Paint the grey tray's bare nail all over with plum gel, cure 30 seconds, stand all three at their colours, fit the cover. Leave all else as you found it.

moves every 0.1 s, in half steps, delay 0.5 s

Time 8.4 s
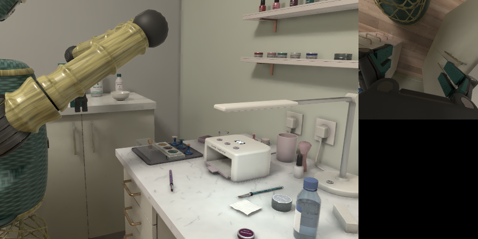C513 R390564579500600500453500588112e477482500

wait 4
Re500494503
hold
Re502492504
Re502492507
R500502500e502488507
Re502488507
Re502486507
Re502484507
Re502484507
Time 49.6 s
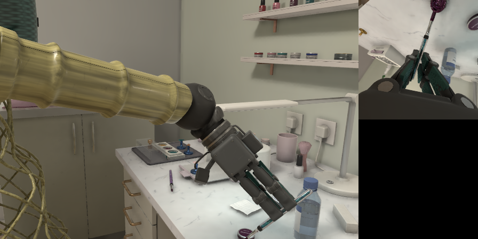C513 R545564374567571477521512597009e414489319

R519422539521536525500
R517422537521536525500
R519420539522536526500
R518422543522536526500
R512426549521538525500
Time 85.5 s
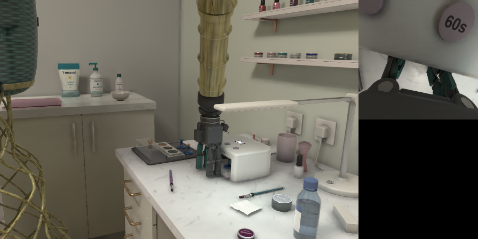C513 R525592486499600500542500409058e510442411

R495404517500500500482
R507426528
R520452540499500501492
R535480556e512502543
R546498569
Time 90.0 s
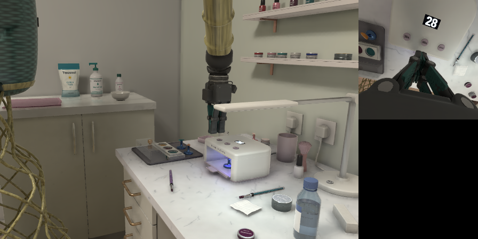C513 R531560490500600500542500409000e506425402

hold
hold
hold
hold
hold
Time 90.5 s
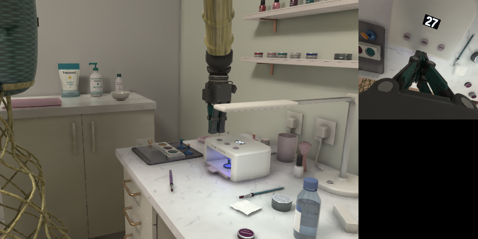C513 R531560490500600500542500409000e506425402

hold
hold
hold
hold
hold
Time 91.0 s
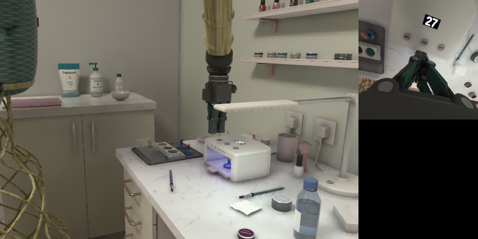C513 R531560490500600500542500409000e506425402

hold
hold
hold
hold
hold
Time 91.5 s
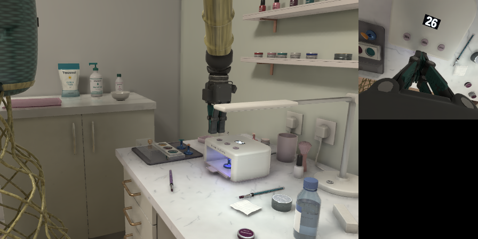C513 R531560490500600500542500409000e506425402

hold
hold
hold
hold
hold
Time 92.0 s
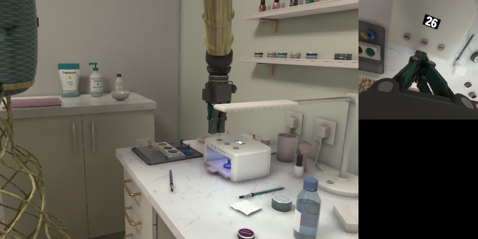C513 R531560490500600500542500409000e506425402

hold
hold
hold
hold
hold
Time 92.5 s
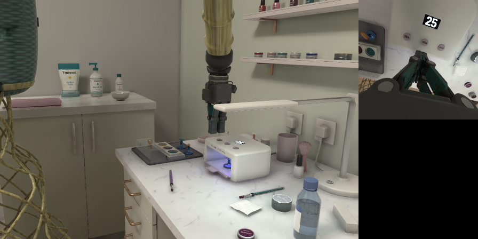C513 R531560490500600500542500409000e506425402

hold
hold
hold
hold
hold
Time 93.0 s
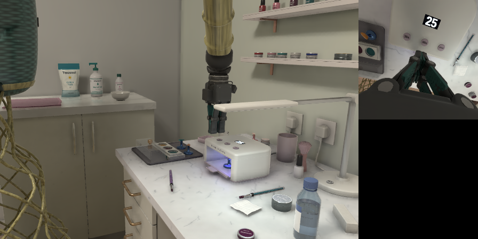C513 R531560490500600500542500409000e506425402

hold
hold
hold
hold
hold
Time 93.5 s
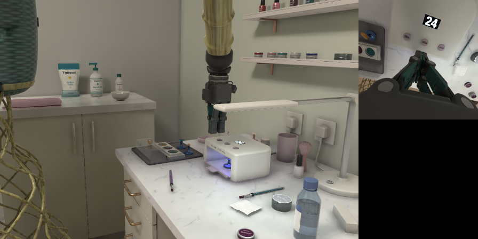C513 R531560490500600500542500409000e506425402

hold
hold
hold
hold
hold
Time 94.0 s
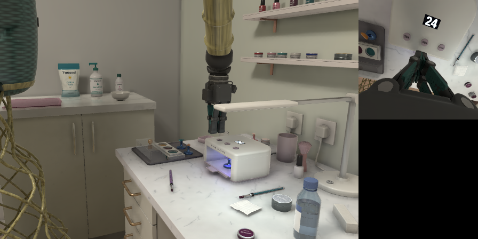C513 R531560490500600500542500409000e506425402

hold
hold
hold
hold
hold
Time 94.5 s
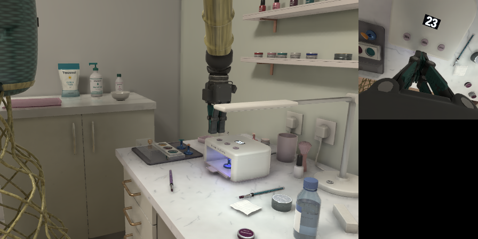C513 R531560490500600500542500409000e506425402

hold
hold
hold
hold
hold
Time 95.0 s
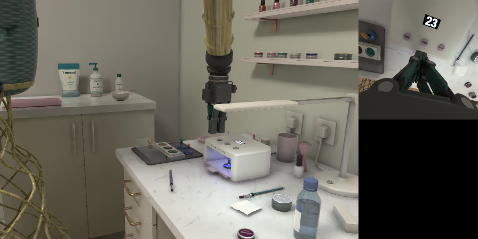C513 R531560490500600500542500409000e506425402

hold
hold
hold
hold
hold
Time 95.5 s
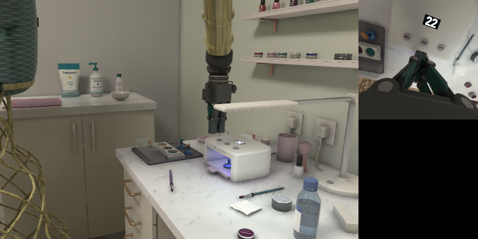C513 R531560490500600500542500409000e506425402

hold
hold
hold
hold
hold
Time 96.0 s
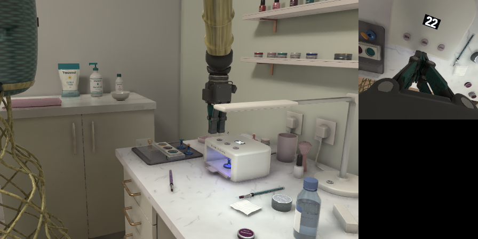C513 R531560490500600500542500409000e506425402

hold
hold
hold
hold
hold
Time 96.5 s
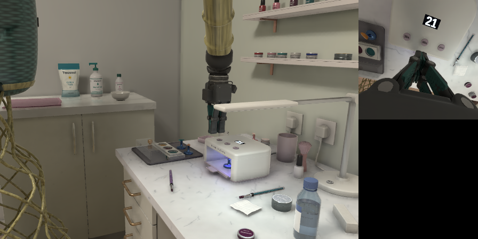C513 R531560490500600500542500409000e506425402

hold
hold
hold
hold
hold
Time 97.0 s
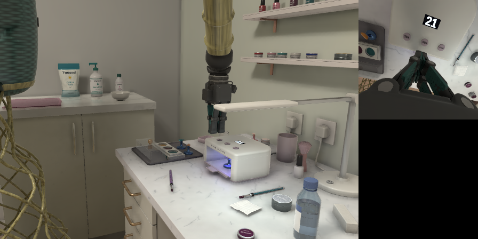C513 R531560490500600500542500409000e506425402

hold
hold
hold
hold
hold
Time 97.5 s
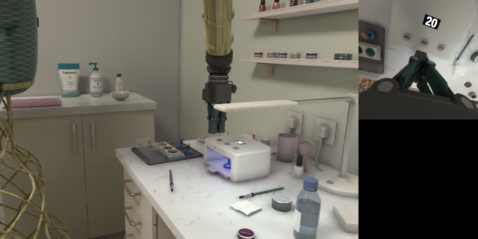C513 R531560490500600500542500409000e506425402

hold
hold
hold
hold
hold
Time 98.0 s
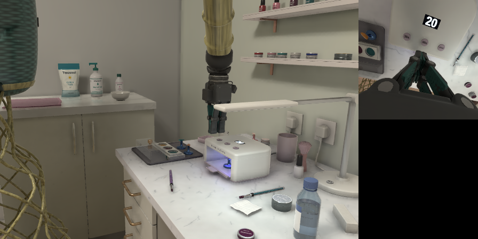C513 R531560490500600500542500409000e506425402

hold
hold
hold
hold
hold
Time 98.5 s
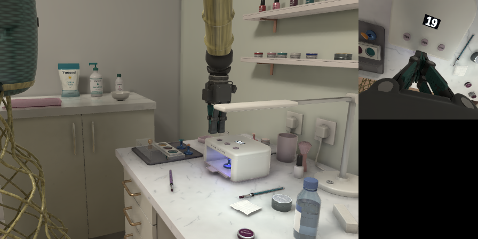C513 R531560490500600500542500409000e506425402

hold
hold
hold
hold
hold
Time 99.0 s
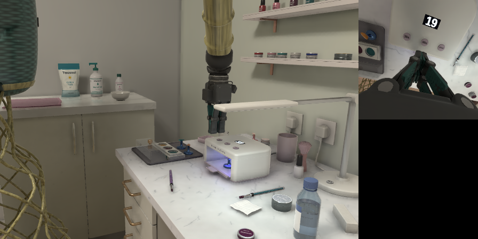C513 R531560490500600500542500409000e506425402

hold
hold
hold
hold
hold
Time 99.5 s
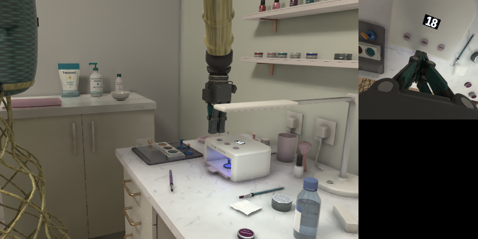C513 R531560490500600500542500409000e506425402

hold
hold
hold
hold
hold
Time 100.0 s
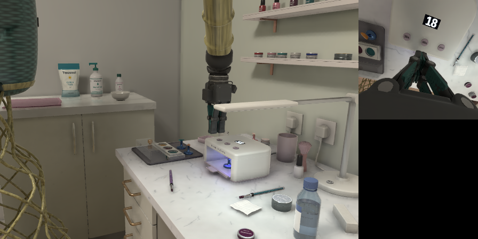C513 R531560490500600500542500409000e506425402

hold
hold
hold
hold
hold
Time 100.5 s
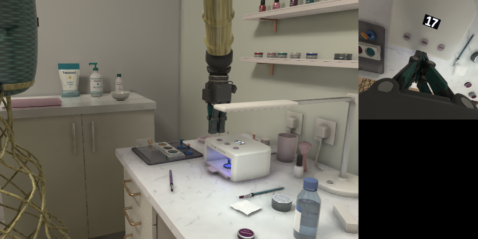C513 R531560490500600500542500409000e506425402

hold
hold
hold
hold
hold
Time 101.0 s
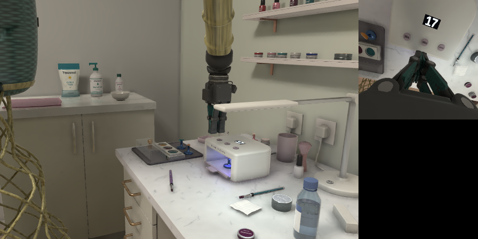C513 R531560490500600500542500409000e506425402

hold
hold
hold
hold
hold
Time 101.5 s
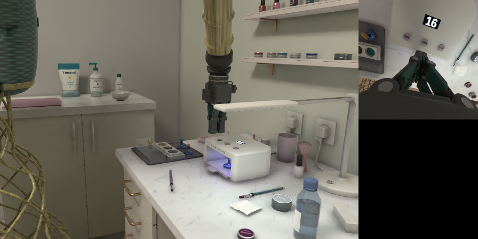C513 R531560490500600500542500409000e506425402

hold
hold
hold
hold
hold
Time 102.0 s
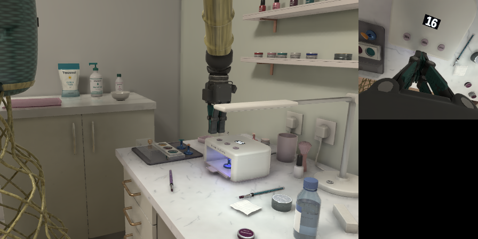C513 R531560490500600500542500409000e506425402

hold
hold
hold
hold
hold
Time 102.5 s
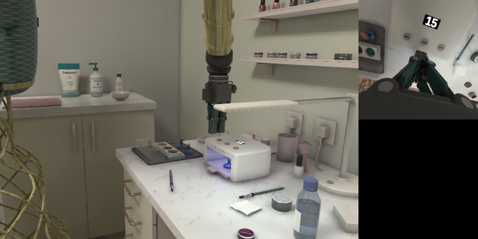C513 R531560490500600500542500409000e506425402

hold
hold
hold
hold
hold
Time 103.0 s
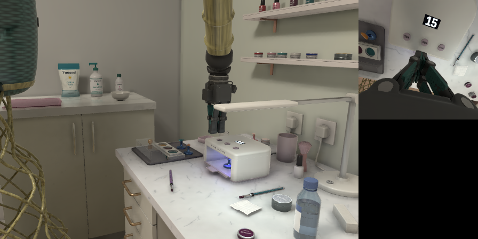C513 R531560490500600500542500409000e506425402

hold
hold
hold
hold
hold
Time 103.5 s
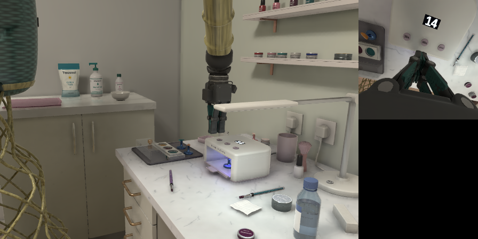C513 R531560490500600500542500409000e506425402

hold
hold
hold
hold
hold
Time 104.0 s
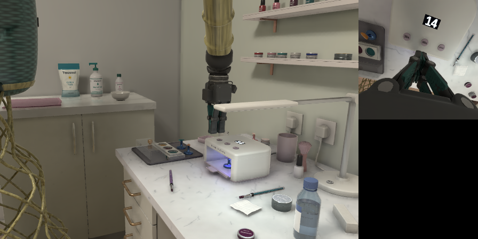C513 R531560490500600500542500409000e506425402

hold
hold
hold
hold
hold
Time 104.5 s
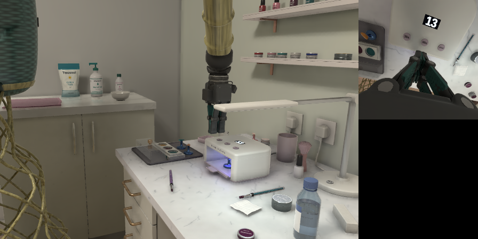C513 R531560490500600500542500409000e506425402

hold
hold
hold
hold
hold
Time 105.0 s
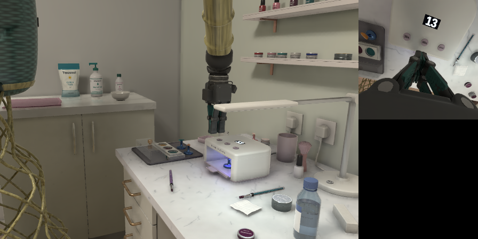C513 R531560490500600500542500409000e506425402

hold
hold
hold
hold
hold
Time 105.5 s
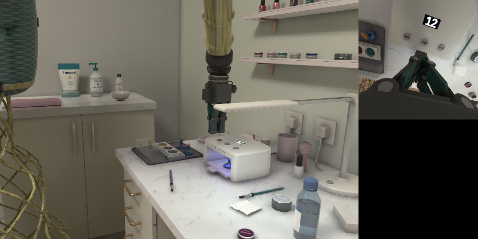C513 R531560490500600500542500409000e506425402

hold
hold
hold
hold
hold
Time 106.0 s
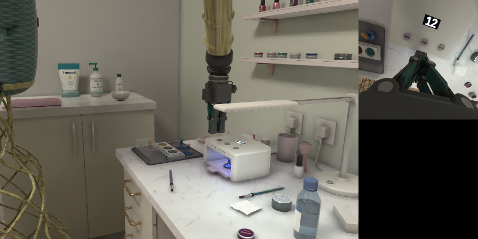C513 R531560490500600500542500409000e506425402

hold
hold
hold
hold
hold
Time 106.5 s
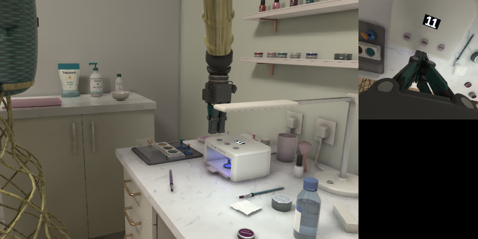C513 R531560490500600500542500409000e506425402

hold
hold
hold
hold
hold
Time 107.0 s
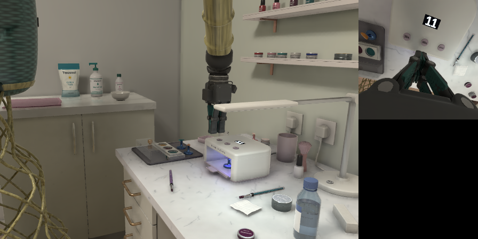C513 R531560490500600500542500409000e506425402

hold
hold
hold
hold
hold
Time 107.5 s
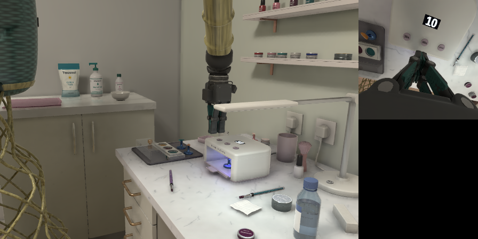C513 R531560490500600500542500409000e506425402

hold
hold
hold
hold
hold
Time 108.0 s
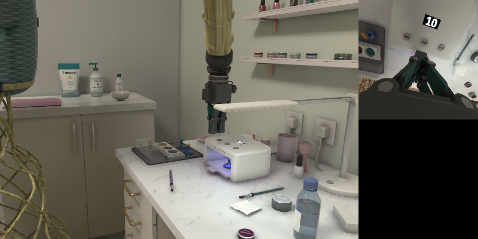C513 R531560490500600500542500409000e506425402

hold
hold
hold
hold
hold
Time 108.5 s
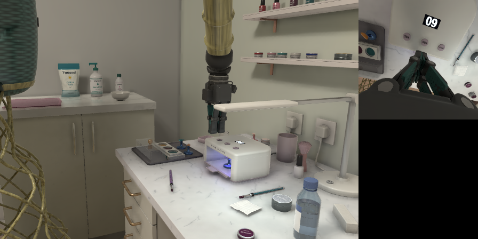C513 R531560490500600500542500409000e506425402

hold
hold
hold
hold
hold
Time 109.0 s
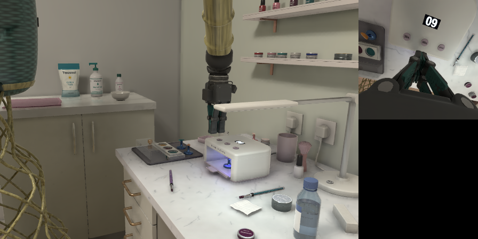C513 R531560490500600500542500409000e506425402

hold
hold
hold
hold
hold
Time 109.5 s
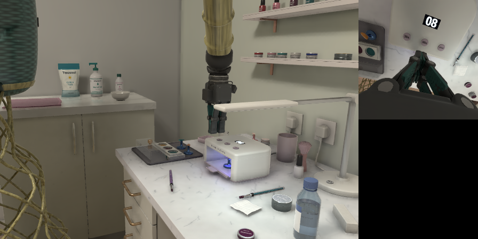C513 R531560490500600500542500409000e506425402

hold
hold
hold
hold
hold
